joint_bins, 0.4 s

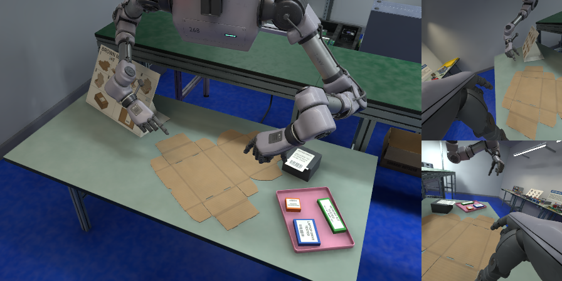R joints -51 40 132 76 -49 -42, 137 -203 187, -24 39 -89, 65 75 15, 71, tips 15 -12 123, 26 104 124, 5 43 74, -11 40 66, -27 38 59. L joints 1 43 130 88 -96 -33, 336 247 348, -20 -10 -97, -19 98 -6, 71, tips 15 12 123, 26 -104 124, 5 -43 74, -11 -40 67, -27 -38 59. Torso joints 657. Base. Camera 1172 339 1112, -72 -23 -65, -31 95 1

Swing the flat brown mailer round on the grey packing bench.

128 128 128 128 128 128 189 128 128 128 128 128 128 128 128 128 128 128 128 128 128 128 128 128 128 128 128 128 188 128 128 128 128 128 128 128 128 128 128 128 128 128 128 128 128 146 120 106
